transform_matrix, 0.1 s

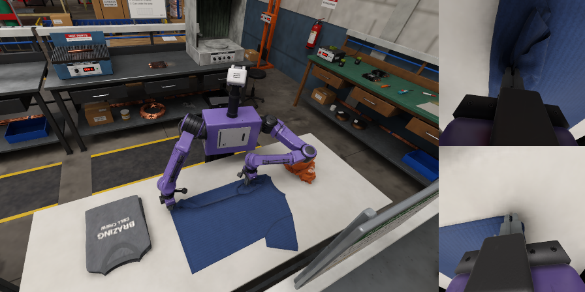R 366 -412 844, 0 0 -100, -98 -21 0, 5. L 284 77 850, 1 0 -100, 98 21 1, 5. Base. Camera 1033 -362 1909, -71 22 -67, 23 97 7
right matrix: 0.208 -0.978 -0.002 0.366 -0.978 -0.208 0.002 -0.412 -0.002 0.001 -1.000 0.844; gripper: 0.005
left matrix: -0.206 0.979 0.005 0.284 0.979 0.206 0.001 0.077 0.000 0.005 -1.000 0.850; gripper: 0.005
base: 0.000 0.000 0.000

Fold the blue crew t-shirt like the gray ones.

right matrix: 0.207 -0.978 -0.001 0.366 -0.978 -0.207 0.001 -0.412 -0.001 0.001 -1.000 0.857; gripper: 0.007
left matrix: -0.207 0.978 0.004 0.283 0.978 0.207 0.000 0.080 -0.001 0.004 -1.000 0.872; gripper: 0.007
